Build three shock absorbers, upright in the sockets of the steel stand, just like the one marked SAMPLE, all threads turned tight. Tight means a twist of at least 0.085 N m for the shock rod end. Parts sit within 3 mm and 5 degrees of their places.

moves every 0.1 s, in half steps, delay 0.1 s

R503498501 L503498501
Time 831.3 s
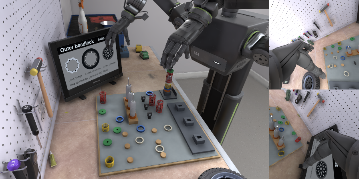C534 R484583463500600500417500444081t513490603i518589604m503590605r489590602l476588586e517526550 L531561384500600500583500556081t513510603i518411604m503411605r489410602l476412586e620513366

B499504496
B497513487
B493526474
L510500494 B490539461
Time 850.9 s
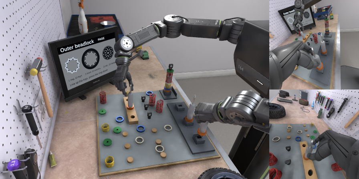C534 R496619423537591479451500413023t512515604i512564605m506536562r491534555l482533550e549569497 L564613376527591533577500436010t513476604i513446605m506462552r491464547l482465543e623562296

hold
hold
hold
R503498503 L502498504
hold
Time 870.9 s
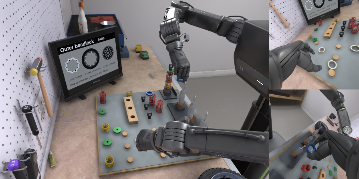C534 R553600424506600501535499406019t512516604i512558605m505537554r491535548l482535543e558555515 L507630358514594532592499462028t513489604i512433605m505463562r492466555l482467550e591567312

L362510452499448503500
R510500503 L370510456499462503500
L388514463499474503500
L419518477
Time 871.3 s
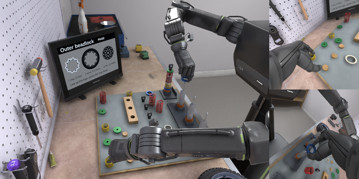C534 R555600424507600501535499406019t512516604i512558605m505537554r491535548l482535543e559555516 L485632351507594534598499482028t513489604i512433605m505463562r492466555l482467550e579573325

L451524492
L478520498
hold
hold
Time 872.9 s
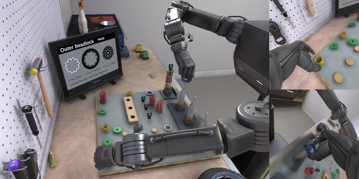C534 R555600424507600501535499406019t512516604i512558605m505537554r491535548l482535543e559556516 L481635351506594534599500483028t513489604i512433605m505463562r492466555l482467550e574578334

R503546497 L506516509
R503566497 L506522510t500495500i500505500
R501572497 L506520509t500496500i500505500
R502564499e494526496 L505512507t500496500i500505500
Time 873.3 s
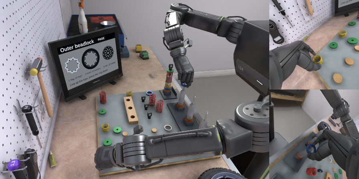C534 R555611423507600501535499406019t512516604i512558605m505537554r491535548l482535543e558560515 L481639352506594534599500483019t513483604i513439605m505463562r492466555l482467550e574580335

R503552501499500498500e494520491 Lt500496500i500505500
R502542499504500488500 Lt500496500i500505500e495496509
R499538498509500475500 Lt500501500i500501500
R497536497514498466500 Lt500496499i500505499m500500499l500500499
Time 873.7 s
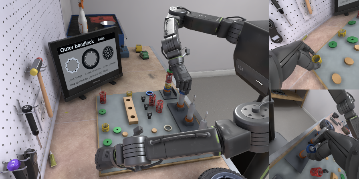C534 R555618423516599504535498406019t512516604i512558605m505537554r491535548l482535543e557563514 L481639352506594534599500483017t513482605i513442606m505463562r492466555l482467550e574579335

R495538498515498462500 Lt500493499i501508498m500500497r500500497l500500498
R497538499510498472500
R500538500506500483500 Lt501491498i501508498m500500497l501500498
R503536501 Lm500500497r500500498l501500498
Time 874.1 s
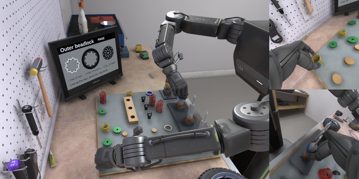C534 R554624423530595510536498407019t512516604i512558605m505537554r491535548l482535543e554568509 L481639352506594534599500483015t513481605i513443605m505463559r492466553l482467548e573579335

R503536501 Lr500500498
R503534501 Lm500500497r500500498l500500498
R503534501
R503524501 Lt500493499m500500498r500499498l500500498
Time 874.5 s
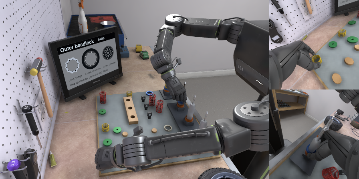C534 R554629423531594510535498407019t512516604i512558605m505537554r491535548l482535543e553572508 L481639352506594534599500483015t513480604i513443605m505463556r492466551l483467546e574579335

hold
hold
hold
Lt501492498m500499499r499499499l500499499
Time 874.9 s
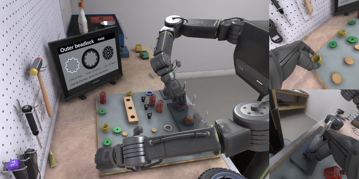C534 R555631423531595510535498407019t512516604i512558605m505537554r491535548l482535543e553573508 L481639352506594534599500483015t513481604i513443605m505463555r492465549l482467545e574579335

hold
Rt501504499i501496499 L510486503
Rt499500500i500499500 L523466508500502500500
Rt500499500i500501500 L549444515500508500500
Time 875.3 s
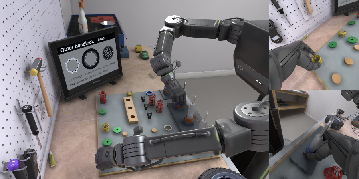C534 R554631423531595510535498406021t512515604i512559606m505537554r491535548l482535543e554573508 L483637353506594534599500483016t513481604i513443605m505462554r491464548l482466544e574578333

R502498499501498502500t500498500i500502500 L581428525500516500500
R497486499501500502500t500498500i500502500 L608422532500524500500
R487464501501502502500t500497500i500503500e497476499 L625422538500532500500
R467448515498512505500t500492500i500510500m500499503r500499502l500499502 L631424542502538499500e574442427
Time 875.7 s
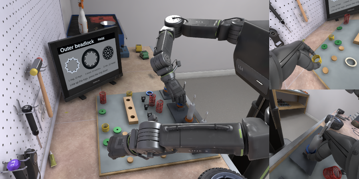C534 R553628423530595510535499406025t512513604i512562606m505537554r491535548l482535543e553572508 L499625357509594532595501470016t513481604i513443605m505462554r491464548l482466544e585566318

R443442540497522510500m500500505r500499504l500499503 L634426543502542499500
R423456570496534517500t501496500m500500505r500499503 L635426545501544497500
R409478595496546521500t501500500m500500505r500498503l500499504 L635428547501546497500
R404502610495554526500r500499503l500500502 L635430547499546498500e562474462
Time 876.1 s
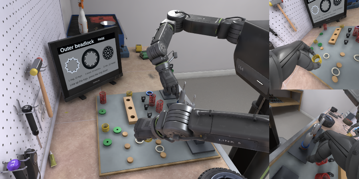C534 R542622432525597504520499402034t512507604i512570606m505537559r492534552l482534547e558567517 L518615363516594530587501451016t513481604i513443605m505462554r491464548l482466544e597559308

R405524616497556529500m500500503 L637432544499546498500e560476467
R412546613500552526500l500500501 L638432543501542497500e563480468
R422564605502542521500m500500501r500500502 L638436543501538497500e562486471
R441572582502528514500 L636440542501532497500e562490473
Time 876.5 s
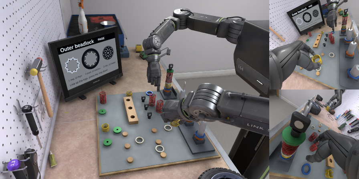C534 R525629451510599497488498401033t513508604i512570606m505537562r492533555l481534549e569568529 L543603371523594524572501431016t513481604i513443605m505462554r491464548l482466544e608555302

R463570552502516510500l501500501 L633446541501526497500e560488478
R484556524l501499501 L618460536
R497534510r500501500 L593478527501510497500
L563492518
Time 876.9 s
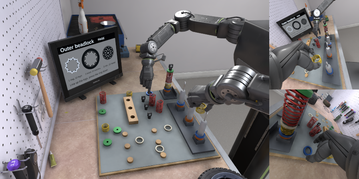C534 R522638456507600497484498401033t513508604i512570606m505537562r492533555l482533550e570572530 L559597376525594522566500425016t513481604i513443605m505462554r491464548l482466544e618554298

hold
L515500505
L504500500500500500500
L503500501
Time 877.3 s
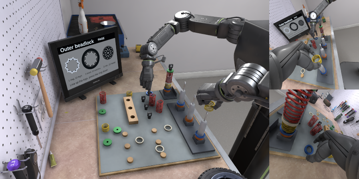C534 R522638456507600497484498401033t513508604i512570606m505537562r492534555l482533550e570572531 L563597377526594522565500424016t513481604i513443605m505462554r491464548l482466544e620554298

R502498499
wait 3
L500500500
hold
L500500500
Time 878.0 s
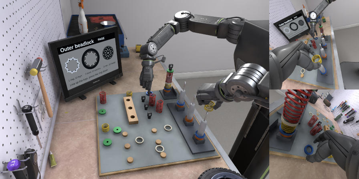C534 R522638456506600497484498401033t513508604i512570606m505537562r492534555l482533550e570572530 L563597377526594522565500424016t513481604i513443605m505462554r491464548l482466544e620554298

hold
hold
R504510500t500506500i501496500 L501520497t500488498i501511497l500499500
R504520500 L500542496t501486497i502513496r500500499l500499499
R504526500i500496500 L502564495m500500499
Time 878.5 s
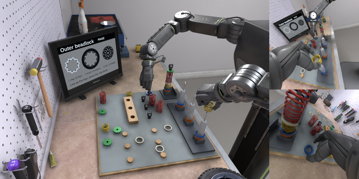C534 R522640456506600497484498401027t513513604i513567606m505537562r492534555l482533550e570572530 L563601377526594522565500424015t513480604i513443605m505462554r491464548l482465543e620555298

R504522498t500504500i500495500 L503572497t501486497r500499499
Rt500504500i500495500 L502568499
R503506501i500494500 L502562499
R503502501t500499500i500494500 L502556499e488512503
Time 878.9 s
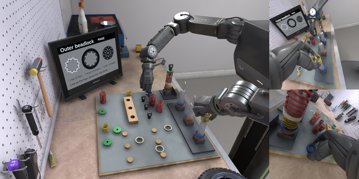C534 R522642456506600497484498401022t513515604i513562606m505537562r492534555l482533550e570573530 L563611377526594522565500424015t513480604i513443605m505462553r491464547l482465543e619559297

Ri500494500 L502554499500500500500e488510503
Ri500493499 L503552501
Ri500493499 L503552501
Ri500493499 L503550501
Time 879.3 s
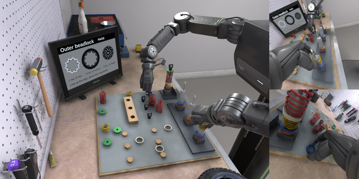C534 R522642456506600497484498401022t513513604i512559606m505537562r492534555l482533550e570573530 L563621377526594523565500424015t513480604i513443605m505462553r491464547l482465543e617561298

L501544502
Rt500503500i500497499 L503530501
Rt500509499i501492498m500500499r500500499l500500499 L503516501
Rt501514498i502487496m500500497r500500497l500500498
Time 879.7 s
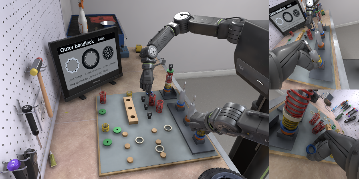C534 R522642456506600497484498401021t513514604i512558605m505537562r492534555l482533550e570573530 L563626377526594523565500424015t513480604i513443605m505462553r491464547l482465543e616563298

Rt501515497i502486496l501500498
Rm500500497l501500498
Rm500500497r500500498l501501498
R504486498500498500500t501512498i502489497r500500498l500500498 Lt501493499i501507499
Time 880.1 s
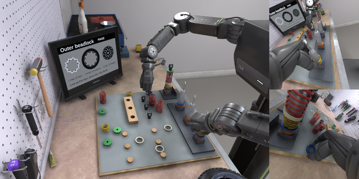C534 R522642456506600497484498401020t513515604i513557605m505537558r492534552l483533547e570573530 L563626377526594522565500424015t513480604i513443605m505462553r491464547l482465543e616563298

R505458496500496500500t501511499i502490498m500500497r500500498l500500498 Lt501500500i500501500
R514424481500490500500t500510499i501491498r500500498l500500498 Lt500501500i500499500
R527398461500480500500t500507499i500493499m500500498r500500498e491462495 L502498499500498500500t500502500i500499500
R545386436500470500500m500500498r500501498l500501499e478458483 L497486497500496500500t499502500i500498500
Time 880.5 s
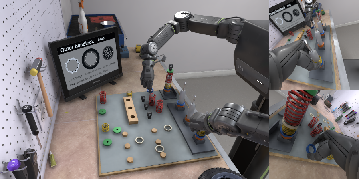C534 R525631453506600497491498400020t513515604i512557605m505537555r492534549l482533545e570570531 L563626377526594523565500424018t513482605i513441605m505462553r491464547l482465543e616563298

R557388417500460500500m500501498e467458466 L486464493500494500500t500502500i500497500
R566398402502454499500m500501499e458460455 L459446491500486500500t500507500i500492500m500501503r500502502l500501502
R572408395500452500500 L425438491500474500500t500506500m500501506r500501502l501502503
R576418389499450498500 L392448499500460500500m500501506r500502505l500502504e451464522
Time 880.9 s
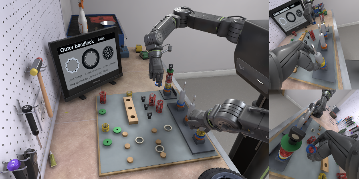C534 R533616439506600500512499401020t513515604i512557605m505538554r492535549l482534544e564563524 L557620375525594524570500429026t513487605i513435605m505463556r492465549l482466544e615561299

R579426386499450498500 L367464507500446500500m500500505r500500504e428460536
R580432383499452498500 L354484514501436502500i499499500m500500504r500501503e414456548
R583440380500456500500 L350500518501428502500r500500502l501500501e403456563
R584448382500462500500 L349512522499424503500r500500502l501500501e400458573
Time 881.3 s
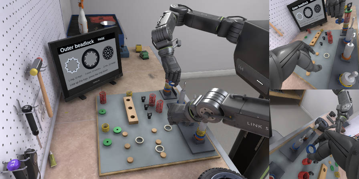C534 R547603418507600502541499409020t513515604i512557605m505538554r492535549l482534544e555558510 L531616377515594532592499460029t513489605i512433605m505464562r492466553l482467547e602554305

R583458384498470501500 L350520524499420503500r500500502l501500501
R572472400497482499500 L352526528499420503500l500500501
R555490424497490499500 L351532532500422504500r500500501l500500502
R534502452 L352538534500428504500r500500501e401534607
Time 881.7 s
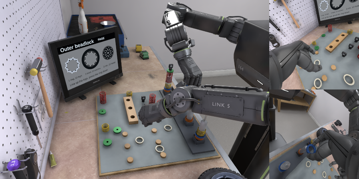C534 R558599402506600503551499414020t513515604i512557605m505538554r492535549l482534544e549554494 L506620381501594534600498502029t513489605i512433605m505464562r492466555l482467549e586552319

R519506477 L353544536500434504500e404544621
L357548536500446504500
L363554536499458503500
L387556535499474503500
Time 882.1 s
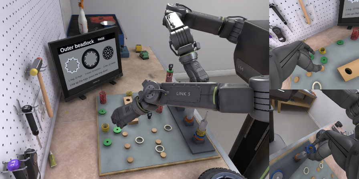C534 R560600400507600502551498414020t513515604i512557605m505538554r492535549l482534544e549554491 L482628387490594533595499531029t513489605i512433605m505464562r492466555l482467550e571560339

L421556530499484503500
L455544522
L481528512
L495512504499500503500
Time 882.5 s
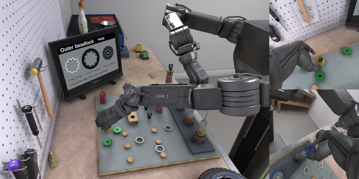C534 R560600400507600502551498414020t513515604i512557605m505538554r492535549l482534544e549554491 L474635390488594532594499535029t513489605i512433605m505464562r492466555l482467550e566569352

hold
hold
hold
R500524500 L503510503t500497500i500503500
R499548498e496520495 L505518507t500495500i500505500
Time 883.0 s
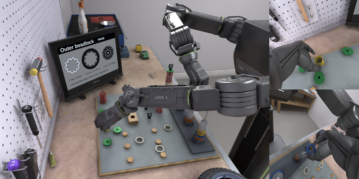C534 R560601400507600502551498414020t513515604i512557605m505538554r492535549l482534544e549555491 L474636390488594532594500535028t513489605i512433605m505464562r492466555l482467550e566570353

R500568500e495528493 L503522507t500495500i500505500
R500572500 L502520506t500495500i500506500
R503564501 L502512504t500496500i500506500
R502552499500500500500 Lt500496500i500506500
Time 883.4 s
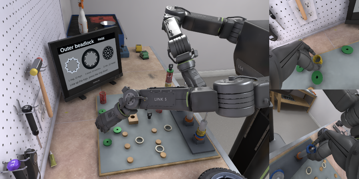C534 R559611400507600502551498414020t513515604i512557605m505538554r492535549l482534544e548559491 L473639391488594532594500535020t513484605i512439606m505464562r492466555l482467550e566573354

R501542497506500489500 Lt500496500i500506500
R499538498513500478500 L504498500t500495500
R498538496520500468500 Lt500496499i501505499
R497538497521500466500 Lt500492498i501508497m500500498r500500498l500500498
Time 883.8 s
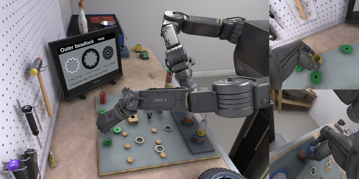C534 R559619400517598508551498414020t513515604i512557605m505538554r492535549l482534544e547565488 L473639391488594532594500535016t513481605i512443606m505464562r492466555l482467550e566573355

R498538496517500472500 Lm500500497l501500498
R499538498510500483500e498530473 L504498500t500490498i501510498r500500497
R503538501e499522481 Lm500500497l501500498
R503538501e499516487 Lm500500497r500500498
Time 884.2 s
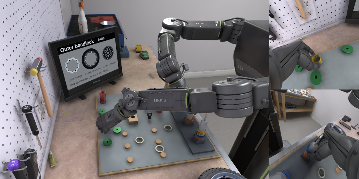C534 R559625400529594515551498414020t513515604i512557605m505538554r492535549l482534544e546571483 L473639391488594532594500535015t512481604i512443606m505464559r492466553l483467548e566573355

R503536501
R503532501 Lm500500497r500500498l500500498
R503522501
hold
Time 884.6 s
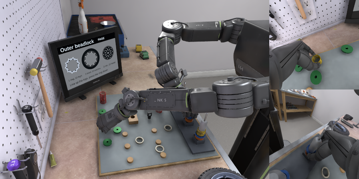C534 R559630400529594515551498414020t512515604i512557605m505538554r492535549l482534544e546573482 L473639391488594532594500535015t512481605i512444606m505463556r492466551l482467546e566573355

Lt501491499m500499499r500499498l500499499
hold
hold
hold
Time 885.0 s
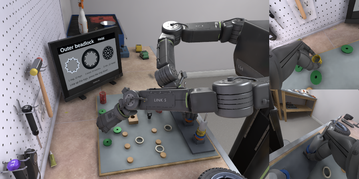C534 R559631400529595515551498414020t512515604i512557605m505538554r492535549l482534544e546573482 L473639391488594532594500535016t513481605i512444606m505463554r492465549l482466545e566573355

hold
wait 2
L506498500
hold
L504498500
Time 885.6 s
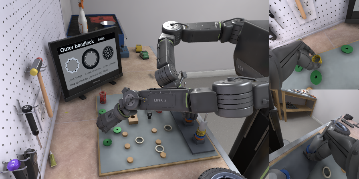C534 R559631400529595515551498414020t512515604i512557605m505538554r492535549l482534544e546573482 L474639391488594532594500535016t513481605i512444606m505463554r492465549l482466544e566573354

hold
hold
hold
R502500499t500504500i501496499
R502500499500498500500t500499500i500499500
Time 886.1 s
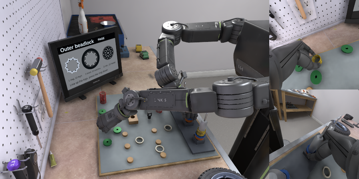C534 R559631400529595515551498414020t512515604i512557605m505538554r492535549l482534544e546573482 L474639391488594532594500535016t513481605i512444606m505463554r492465549l482466544e566573354

Ri500501500
R500496500t500499500i500502500 L507494501
R493476499500504500500t500498500i500503500 L518478501500504500500
R481454501500510500500t500497500i500503500 L536456503500510500500e508458460
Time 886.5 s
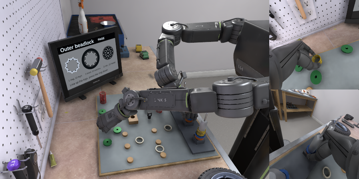C534 R559630400529595515551498414023t512513604i512560606m505538554r492535549l482534544e546573482 L474639392488594532594500535016t513481605i512444606m505463554r492465549l482466544e566572354

R455440516500526500500t500495500i500509500m500499503r500500502l500500501 L567438505500526500500e520432432
R431438537502540499500t500497500i500507500m500499506r500499504 L597426510500540500500
R406452562502560499500t501500500m500499506r500499503l500499504e516466586 L622422513500556500500
R393468582502576499500t500502500m500500505 L633420515500568500500
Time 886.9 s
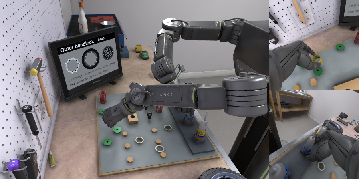C534 R549621404532594510534498406030t512509604i512567606m505536559r492534552l482534546e547568490 L487628393494594533599501517016t513481605i512444606m505463554r492465549l482466544e570560340

R386490596502592499500m500500503r500500502 L636422516500580500500
R387502604500600500500t500501500m500500502 L639426517501586497500
R390514607500604500500l500500501e547480604 L639428517501590497500e539494441
R392520606500606500500r500500502l500500501e547476589 L639428519501592497500e555512428
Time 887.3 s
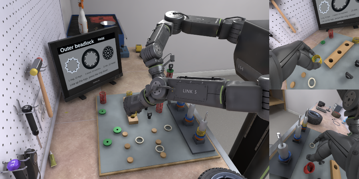C534 R530621419533594492481499402029t512511604i512568606m505536562r492534553l482533548e554565509 L509617395509594532596500473016t513481605i512444606m505463554r492465549l482466544e580553325

R394526606502604499500l500500501e543474569 L641430518502590499500e547520440
R394530606502598499500l501500501e534478551 L643430518502586499500
R396536605500588500500e525484535 L643434518502580499500
R399540603500576500500 L643436518502570499500
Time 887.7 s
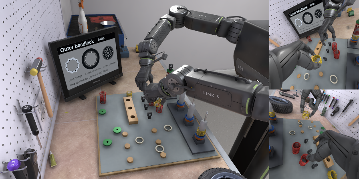C534 R512625436525594476431500427029t512511604i512568606m505536562r492534555l482533550e560561519 L532606398523594524573500432016t513481605i512444606m505463554r492465549l482466544e588555316

R408542598501558502500 L641442518501556497500
R419540587503538501500 L634450517501542497500
R440540561503520501500 L611468513
R463538537 L581486508
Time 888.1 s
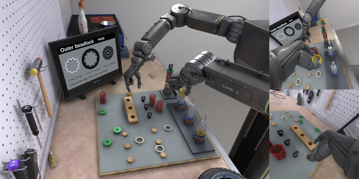C534 R499631449519594470415500447029t512511604i512568606m505536562r492534555l483533550e562564522 L551598400528594518554500416016t513481605i512444606m505463554r492465549l482466544e594554311

R482528514 L547498505
R495516504
L509500501
L504500500500502500500
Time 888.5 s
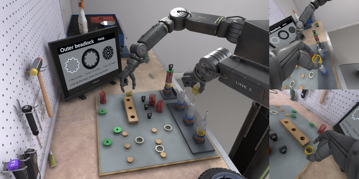C534 R495635452518594471414500449029t512511604i512568606m505536562r492534555l483533550e561567521 L559597401529594518551500414016t513481605i512444606m505463554r492465549l482466544e596554309

hold
hold
hold
hold
hold
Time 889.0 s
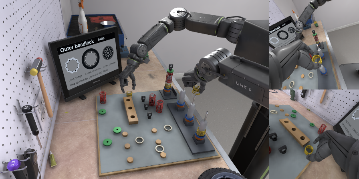C534 R495636452518594471414500449029t512511604i512568606m505536562r492534555l483533550e561566521 L559597401529594517551500414016t513481605i512444606m505463554r492465549l482466544e596554309

L502498499t501490498i501508498r500499499l500499499
R503498497
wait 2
L502500499
R503498501
hold
R504502500t500505500i500495500 L501510497
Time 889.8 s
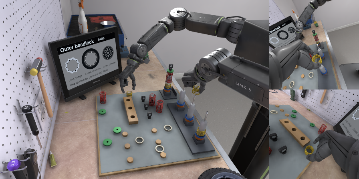C534 R495636452518594471414500449029t512511604i512568606m505536562r492534555l483533550e561566521 L559597401529594517551500414016t513481605i512443606m505463554r492464548l482465544e596554309

R506510498 L500532496e498506501
R509516494t500505500i500495500 L500552494e497516499
R509520494t500504500i500494500 L500568496
R507514495t500504500i500494500 L501570497
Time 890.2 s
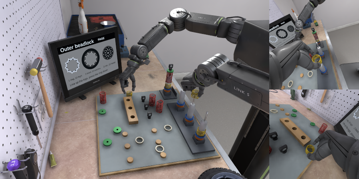C534 R496638451518594471414500449019t513517604i512561606m505536562r492534555l483533550e561567520 L558606400530594517551500414016t513481605i512443606m505463554r492464548l482465544e596556309

Rt500504500i500493500 L502566499
R504502498t500504500i500493500 L503560501
Rt500501500i500496499 L503554501
Rt500506499i501493498m500500499r500500499l500500499 L502552499
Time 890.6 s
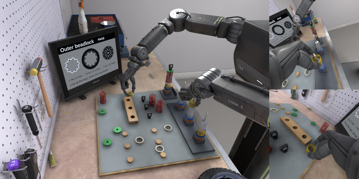C534 R496639451518594471414500449016t513518605i512557606m505536562r492534555l483533550e561568520 L558615400529594517551500414016t513481605i512443606m505463554r492464548l482465544e594561310

Rt500507499m500500497r500500497l500500498 L502552499
Rt500509498i501492498 L502550499
Rm500500497l500500498 L504550498e493520505
Rm500500497r500500498l500500498 L504540500e494514502
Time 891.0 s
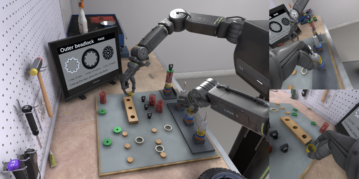C534 R496639451518594471414500449015t512519604i512556605m505537559r492534552l482533548e561568520 L558623400529594517551500414016t513481605i512443606m505463554r492464548l482465544e593565310

Rr500500498 Le495506504
Rm500500497r500500498l500500498
Ri501492498r500501498 L502502499
Rl500501498
